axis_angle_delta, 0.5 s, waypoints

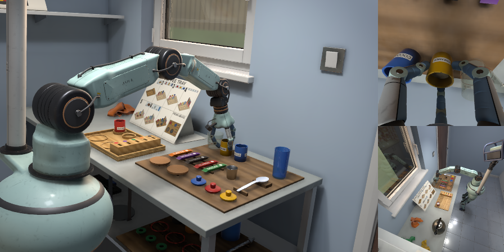R 738 87 55, 25 -7 -97, 42 91 4, 49, tips 0 -34 147, 28 16 147, -28 16 147. Base. Camera -405 -921 560, 65 71 -28, 75 -66 5

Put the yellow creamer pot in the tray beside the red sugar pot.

position: 0.0 0.0 1.8; rotation: -0.04 0.81 0.59 0.7; gripper: 3.3; thumb: 0.0 0.8 -0.3; index: -1.2 -0.6 -0.4; middle: 1.2 -0.6 -0.4
base: 0.0 -0.1 0.0
